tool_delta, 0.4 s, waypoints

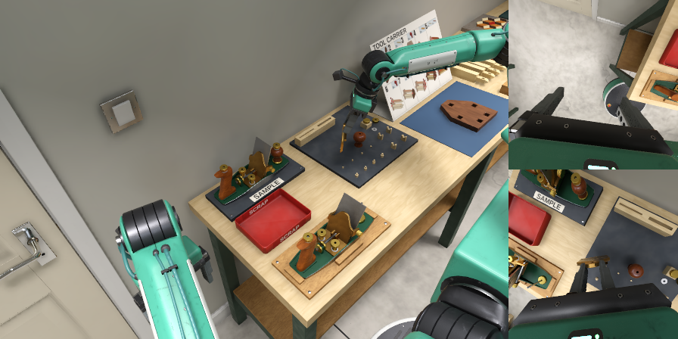R 229 724 932, -32 95 -2, 19 9 98, 23. L -188 634 337, 0 100 0, 72 0 70, 110. Base. Camera 894, -6 69 73, 100 9 0

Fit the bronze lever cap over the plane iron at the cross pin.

R460383486523511449477 L500500500500500500500 B500500500
